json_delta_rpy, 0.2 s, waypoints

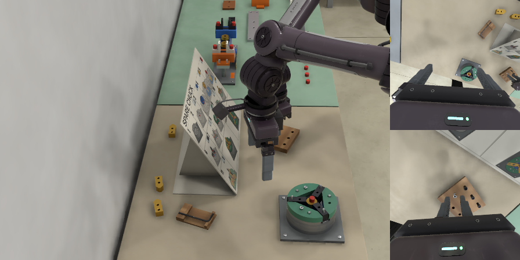R 330 -382 65, 0 0 -100, 31 -95 0, 24. L 506 80 368, 0 0 -100, 0 -100 0, 110. Base. Camera 757 979 1161, -10 -79 -61, -98 16 -5

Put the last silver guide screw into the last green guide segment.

{"right": {"position": {"x": -0.3, "y": -0.4, "z": -6.0}}, "left": {"position": {"x": 0.1, "y": -0.1, "z": -0.1}}, "base": {"forward": -0.2, "left": 0.0, "turn_left": 0.0}}
